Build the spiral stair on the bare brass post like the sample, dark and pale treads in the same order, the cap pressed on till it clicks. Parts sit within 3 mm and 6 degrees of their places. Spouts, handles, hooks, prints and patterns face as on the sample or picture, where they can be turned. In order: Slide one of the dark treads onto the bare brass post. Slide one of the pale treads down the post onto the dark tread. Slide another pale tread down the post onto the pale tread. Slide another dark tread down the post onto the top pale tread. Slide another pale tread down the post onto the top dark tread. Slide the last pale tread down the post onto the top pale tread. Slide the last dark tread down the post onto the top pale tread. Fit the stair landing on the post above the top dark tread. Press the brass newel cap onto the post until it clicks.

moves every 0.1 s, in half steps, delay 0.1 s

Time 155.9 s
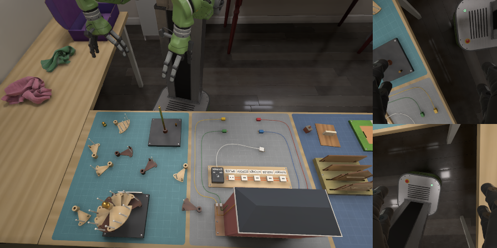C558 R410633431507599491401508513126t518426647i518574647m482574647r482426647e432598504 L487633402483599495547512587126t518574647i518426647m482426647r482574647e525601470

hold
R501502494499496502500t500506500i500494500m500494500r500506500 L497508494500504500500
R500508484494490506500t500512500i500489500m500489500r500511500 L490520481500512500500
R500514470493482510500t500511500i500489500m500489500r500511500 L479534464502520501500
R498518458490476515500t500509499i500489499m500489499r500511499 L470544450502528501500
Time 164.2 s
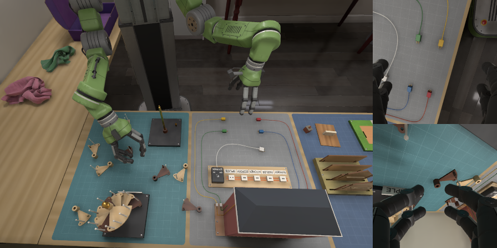C558 R449659316541582460583486554029t518478646i518522646m482522646r482478646e407614416 L551650373486598485484513598126t518574647i518426647m482426647r482574647e512606441

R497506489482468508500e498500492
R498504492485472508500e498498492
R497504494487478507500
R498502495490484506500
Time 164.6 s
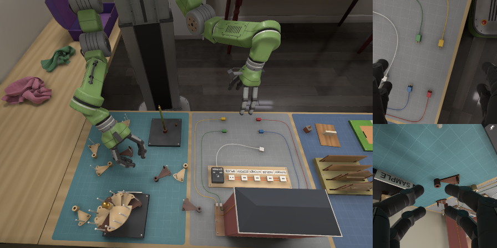C558 R449661314545580460569497572029t518478646i518522646m482522646r482478646e407613415 L551650373486598485484513598126t518574647i518426647m482426647r482574647e512606441

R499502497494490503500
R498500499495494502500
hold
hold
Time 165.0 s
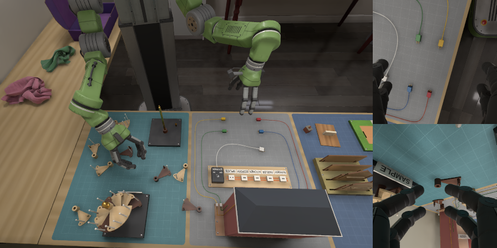C558 R449661313546579459564503577029t518478646i518522646m482522646r482478646e407614415 L551650373486598485484513598126t518574647i518426647m482426647r482574647e512606441

R502500501
R513510489501504498500
R527522476501508498500
R542534464503514499500
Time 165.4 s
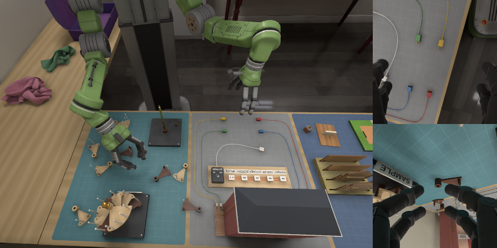C558 R451663311546579459565502576029t518478646i518522646m482522646r482478646e408614412 L550650373486598485484513598126t518574647i518426647m482426647r482574647e512606441

R551544460503518499500
R558546461501518498500
R559546466501516498500
R545536476501510498500
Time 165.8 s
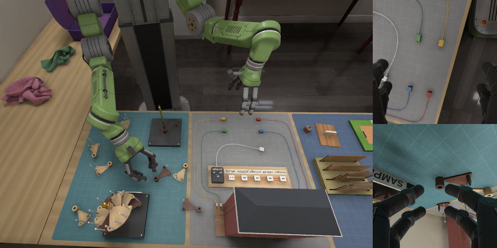C558 R462672303542579455573500568029t518478646i518522646m482522646r482478646e414611403 L551650373486598485484513598126t518574647i518426647m482426647r482574647e512606441

R527526487
R510518494498502499500
R504510497
hold
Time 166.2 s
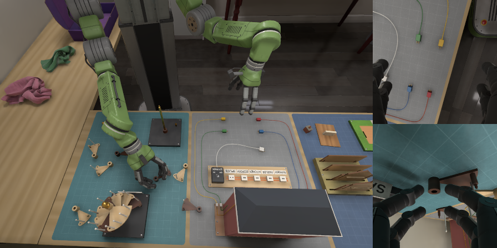C558 R467677299540579454576499565029t518478646i518522646m482522646r482478646e417610400 L551650373486598485484513598126t518574647i518426647m482426647r482574647e512606441

hold
hold
Rt500504500i500495500m500495500r500505500
hold
Rt500504500i500495500m500495500r500505500
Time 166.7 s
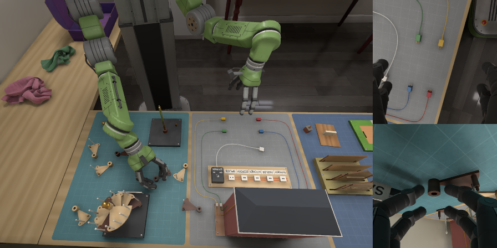C558 R467678299540579454576500565023t518480646i518519647m482519647r482481647e417610400 L551650373486598485484513598126t518574647i518426647m482426647r482574647e512606441

Rt500504500i500495500m500495500r500505500
Rt500504500i500495500m500495500r500505500
Rt500504500i500495500m500495500r500505500
Rt500499500i500495500m500495500r500505500
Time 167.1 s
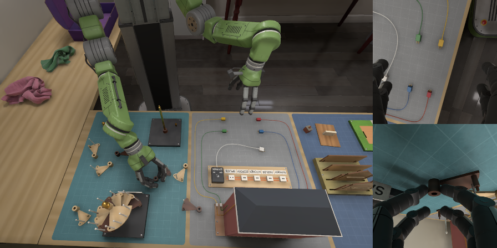C558 R467678299540579454576500565015t518484647i518515647m482514647r482486647e417610400 L551650373486598485484513598126t518574647i518426647m482426647r482574647e512606441

Rt500499500i500500499m500495500r500505500
Ri500500499m500495500r500505500
Rm500495500r500505500
Rm500495500r500505500
